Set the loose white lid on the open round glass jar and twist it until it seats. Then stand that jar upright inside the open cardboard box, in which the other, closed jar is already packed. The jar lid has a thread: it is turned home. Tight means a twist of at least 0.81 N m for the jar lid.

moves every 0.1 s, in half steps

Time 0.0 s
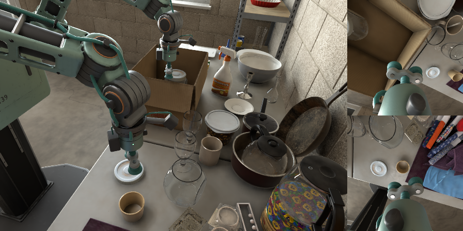C537 R482604341501600501532501405040e410520337 L503600450502600499503499400040e431512449

hold
R497502506501492496500
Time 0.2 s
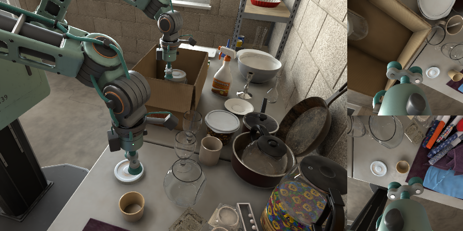C537 R482604341501600501533501405040e410520337 L503600450502600499503499400040e431512449

R492508511501480490500
R485516522498458482500
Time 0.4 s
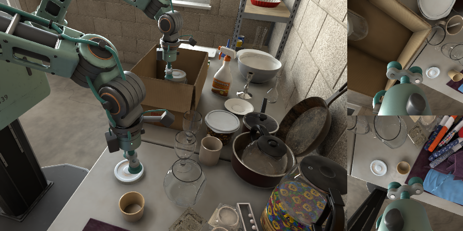C537 R481605343506600502543499410040e408519335 L503600450502600499503499400040e431512449

R477528535496432471500
R472534545493416465500
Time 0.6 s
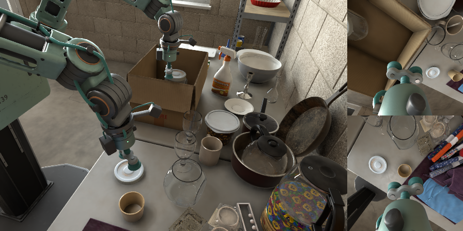C537 R479609347518598503566491426040e405516333 L503600450502600499503499400040e431512450

R469538548487412464500
R471540547481414465500
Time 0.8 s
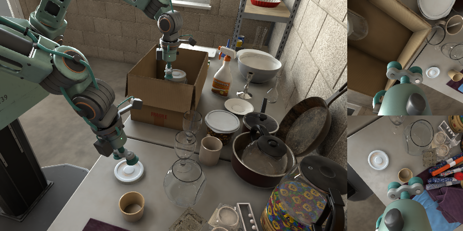C537 R475613352530595505585476453040e401514332 L502600450502600499503499400040e431512450

R474540545476416466500
R474544545472416470500
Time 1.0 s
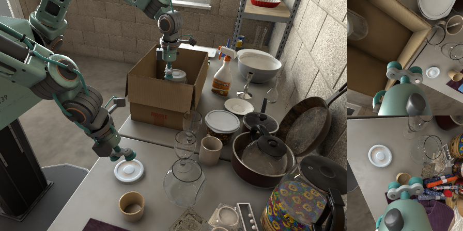C537 R473617356538592507591465476040e401513334 L503600450502600499503499400040e431512450

R474544543468416471500
R474544541461418472500
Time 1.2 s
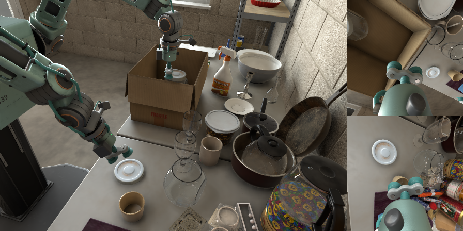C537 R469623362547588509586452519040e402513337 L503600450502600499503499400040e431512449

R474546541459420476500
R476550541455422478500
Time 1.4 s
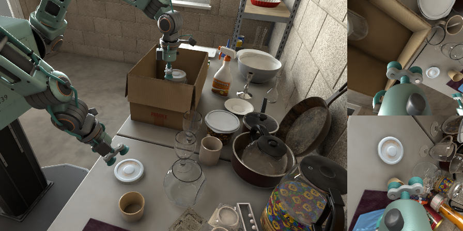C537 R467627366551585510575450544040e405514341 L503600450502600499503499400040e431512449

R476552539452422479500
R477552537452422483500
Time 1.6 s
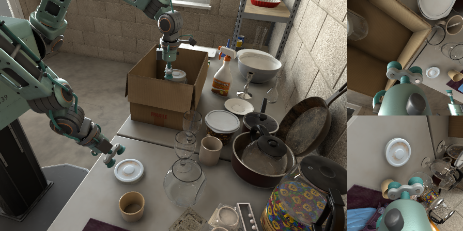C537 R464633370555583510553456572040e409517347 L503600450502600499503499400040e431512449

R477552537449422487500
R479550535451428489500
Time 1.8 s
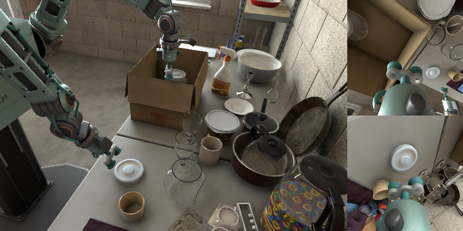C537 R461640375557582511519474595040e413520354 L503600449502600499503499400040e431512449

R482546530455436492500e529534536
R487534520466452495500e523528511
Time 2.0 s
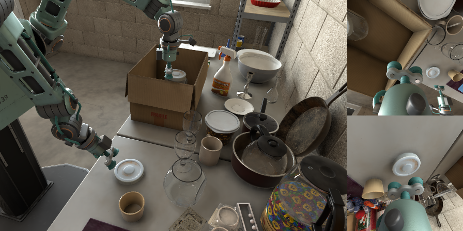C537 R459645379557582511497489599040e417524358 L503600450502600499503499400040e431512449

R492522513478468497500e515518508
R495510505488484498500
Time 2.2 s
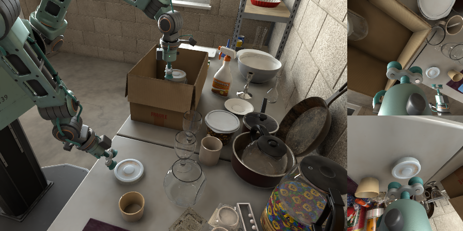C537 R458647379557582511487496599040e418526359 L503600449502600499503499400040e431512449

hold
hold
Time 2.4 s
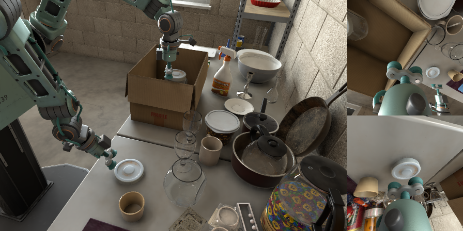C537 R458647380557582510486497599040e419526360 L503600450502600499503499400040e431512449

R500500500
hold
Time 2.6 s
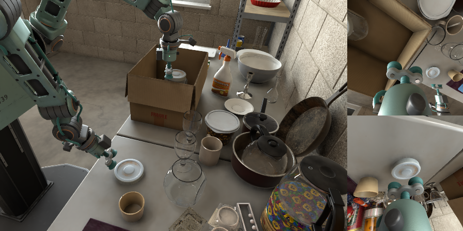C537 R458647380557582510486497599040e419526360 L503600450502600499503499400040e431512449

hold
R502500500500500502500
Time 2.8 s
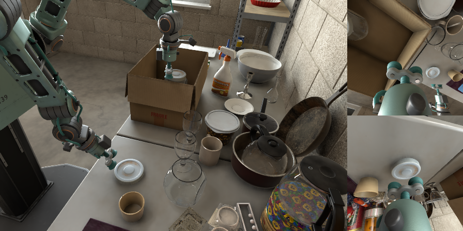C537 R458647380556582510486497599040e419527360 L503600450502600499503499400040e431512449

R508502503498500512500
R518506504497500524500
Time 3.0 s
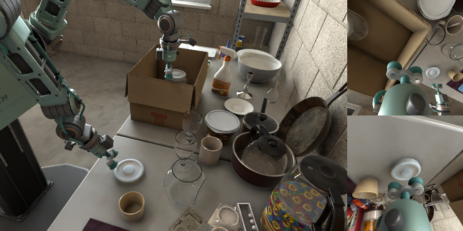C537 R459647380551585510486497599040e418526360 L503600450502600499503499400040e431512449

R531514506493500539500e510512489
R541524510489500553460e522532485
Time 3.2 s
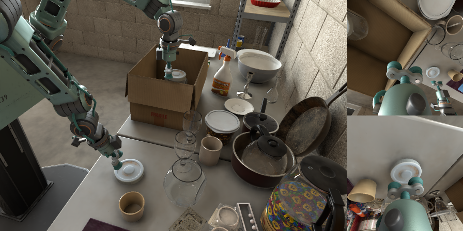C537 R464649381536593507486498599040e419527359 L502600450502600499503499400040e431512449

R541534510490500557500
R535544509491500553500
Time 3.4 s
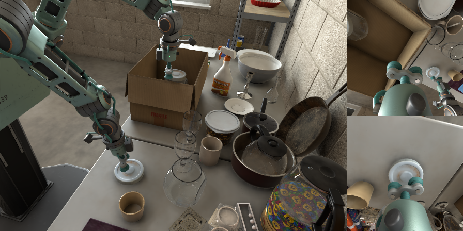C537 R468654382515599503486499599000e423533359 L503600449502600499503499400040e431512449

R521546507493500537500
R510542503497500522500e527556506
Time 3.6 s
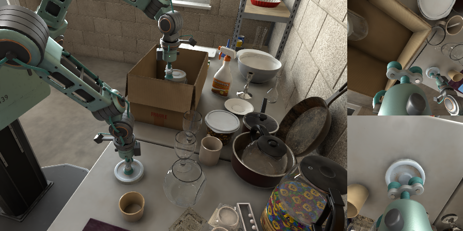C537 R470659383502600500486500599000e427541362 L503600450502600499503499400040e431512449

R502532500499500510500e517538492
R500520500e509522491
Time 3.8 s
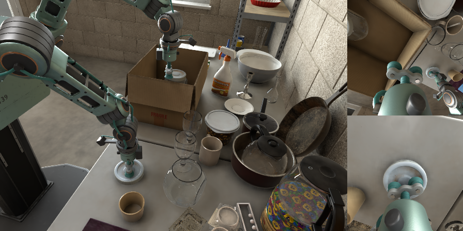C537 R470662383499600500486500599000e429545361 L503600450502600499503499400040e431512449

R500508500
R500502500
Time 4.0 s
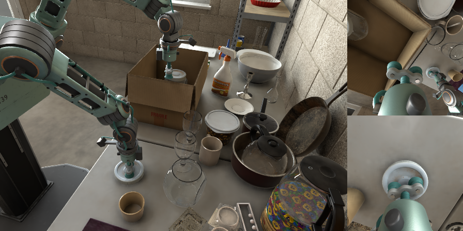C537 R471663383500600500486500599000e430547361 L503600450502600499503499400040e431512449

hold
hold
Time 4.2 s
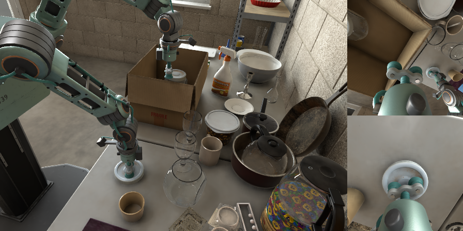C537 R470663383500600500486500599000e430547361 L503600450502600499503499400040e431512449

R500482500500496500500
R500460500500488500500
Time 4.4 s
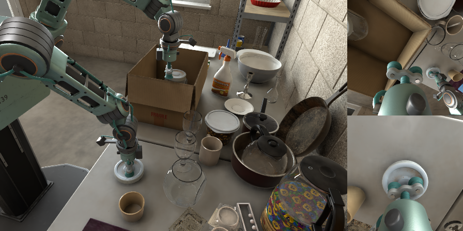C537 R471660383500600500484500599000e429545361 L503600450502600499503499400040e431512449

R502426498500474500500
R505396497500462500500
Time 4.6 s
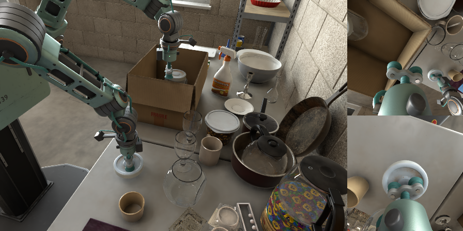C537 R471651382500600500472500596000e426539361 L503600450502600499503499400040e431512449

R511384495500452500500
R519390493500444502500
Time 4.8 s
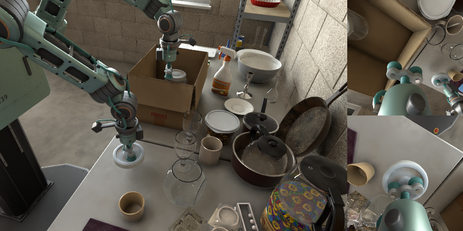C537 R472638382501600500454500589000e421530362 L502600450502600499503499400040e431512450

R534402487500434502500
R547416480500426502500
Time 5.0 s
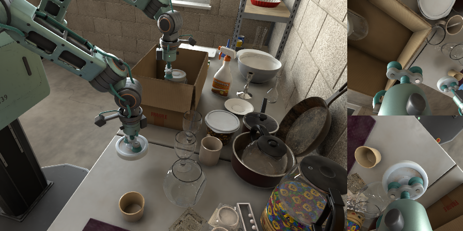C537 R475629381500600500437500578000e417525364 L502600450502600499503499400040e431512450

R562438476500420500500
R575460470500416500500
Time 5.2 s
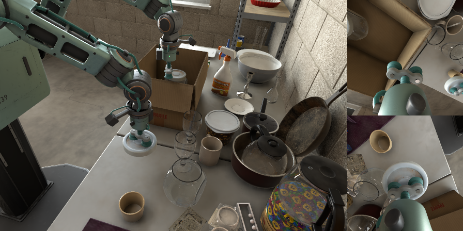C537 R482622378500600500417500555000e416524366 L502600450502600499503499400040e431512449

R584478465500416500500
R590490464502418500500
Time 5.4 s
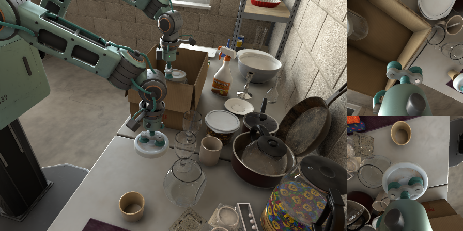C537 R491619374499600500403499525000e420529367 L502600450502600499503499400040e431512449

R594504462502422498500
R596516461500428498500
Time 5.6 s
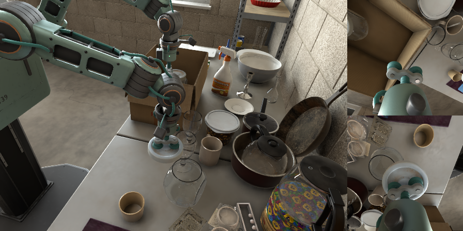C537 R504619369499600500401499488000e425538366 L503600450502600499503499400040e431512449

R586528465500446498500
R573536472500464498500
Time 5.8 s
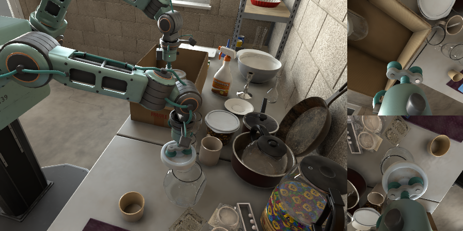C537 R513623366499600500405499470000e431551363 L503600450502600499503499400040e431512449

R551534479500480498500
R530526488500492498500
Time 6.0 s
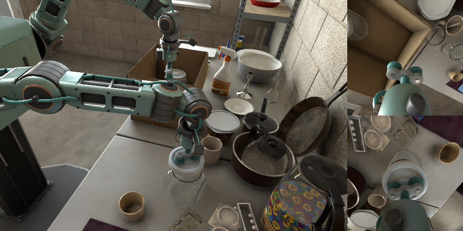C537 R518626364499600500407499463000e435566360 L503600450502600499503499400040e431512449

R513514494500498498500
hold
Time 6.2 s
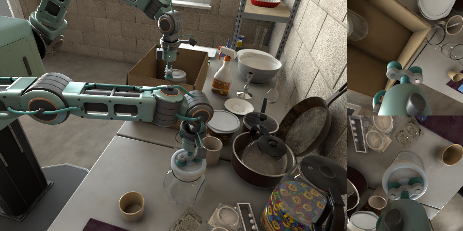C537 R519627363500600500407500463000e436573360 L503600450502600499503499400040e431512449

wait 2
L500500500
hold
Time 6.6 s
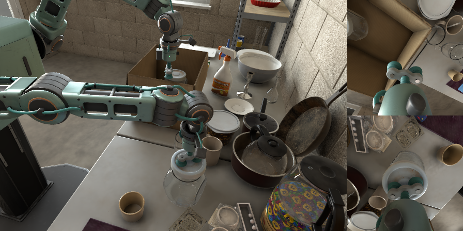C537 R519627363500600500407500463000e436574360 L503600450502600499503499400040e431512449

hold
R500504500
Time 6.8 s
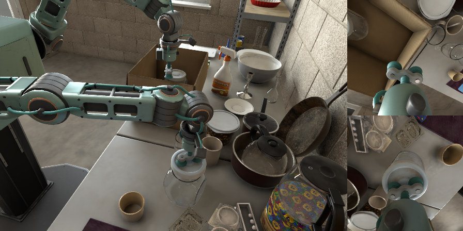C537 R519627363500600500407500463000e436574360 L502600450502600499503499400040e431512449

R498510500
R498512500
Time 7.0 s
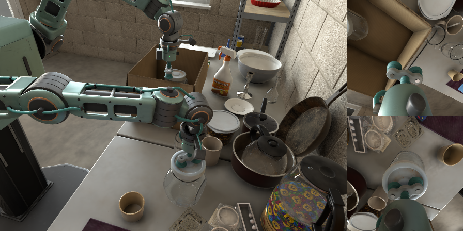C537 R519628363500600500407500463000e436573360 L502600450502600499503499400040e431512449

R498510500
R498510500
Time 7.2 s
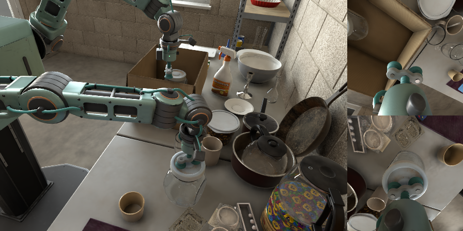C537 R519630363500600500407500463000e436573360 L502600450502600499503499400040e431512449

R500510498
R500510498
